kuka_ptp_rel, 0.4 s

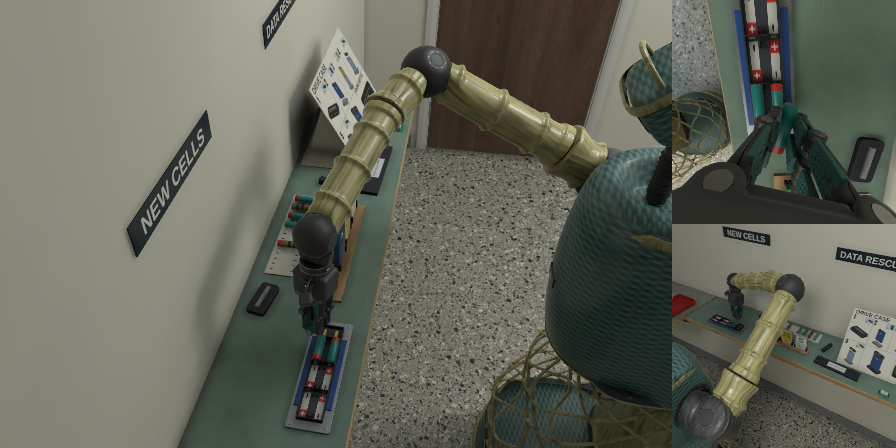R joints 120 6 64 89 -57 -66 2, 713 200 937, 1 8 -100, 93 -37 -2, 17. Torso joints 512. Base. Camera 512 1038 1981, 13 -73 -67, -99 -16 -2

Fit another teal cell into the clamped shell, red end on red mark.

PTP_REL {A1 -2.64, A2 -5.74, A3 3.82, A4 -3.31, A5 -0.98, A6 -1.12, A7 -10.75}
GRIP(8.3)
SET_torso({t1 0.9})
